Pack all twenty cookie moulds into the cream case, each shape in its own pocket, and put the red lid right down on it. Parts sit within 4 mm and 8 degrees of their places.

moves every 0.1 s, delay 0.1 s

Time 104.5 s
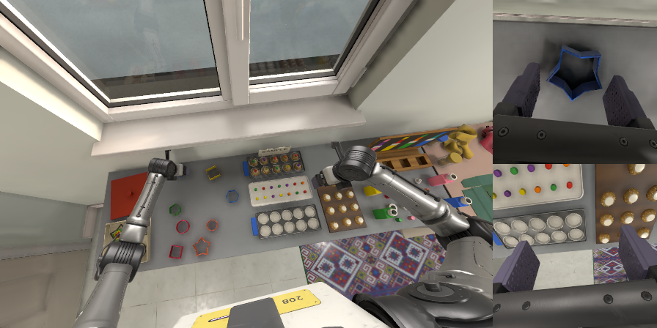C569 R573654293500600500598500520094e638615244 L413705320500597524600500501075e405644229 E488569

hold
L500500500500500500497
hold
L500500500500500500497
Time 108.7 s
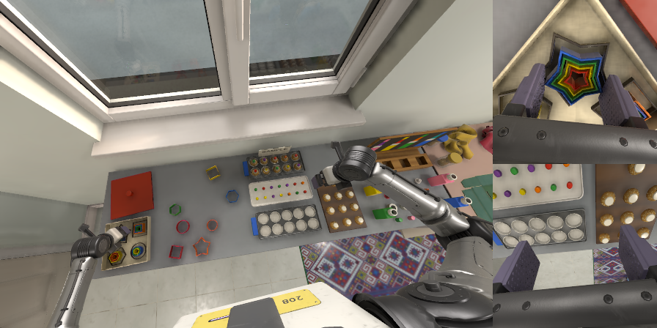C569 R573654293500600500598500520094e638615244 L357706244483597516569500573069e386630163 E488569

hold
hold
L500490500
L502481501500501500497
L509478505499503500500
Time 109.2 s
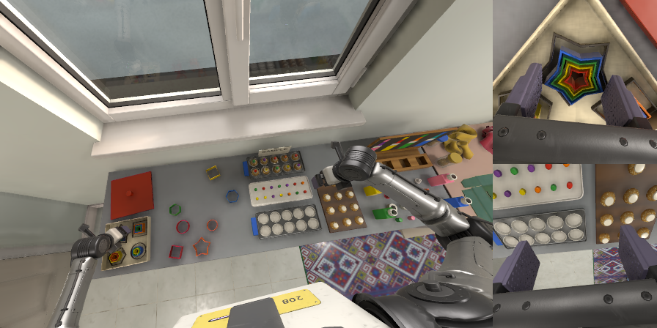C569 R573654293500600500598500520094e638615244 L358704244483597516569500573071e386630163 E488569

L521482510497507499500
L534487518496510498497
L542492523496512497500
L547497525495513497497
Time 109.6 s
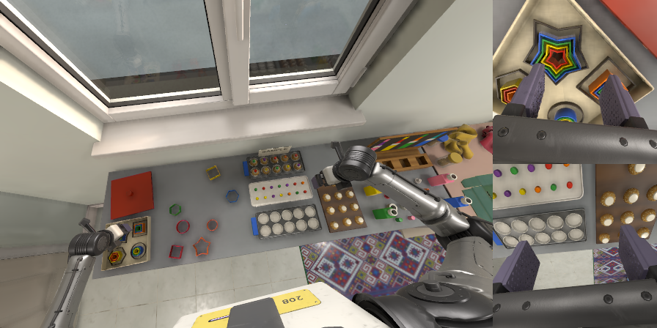C569 R573654293500600500598500520094e638615244 L363697247484598515573501568065e383628164 E488569

L548500525495514497500
L548502525495515497497
L547503525495516497500
L547504525495515497500
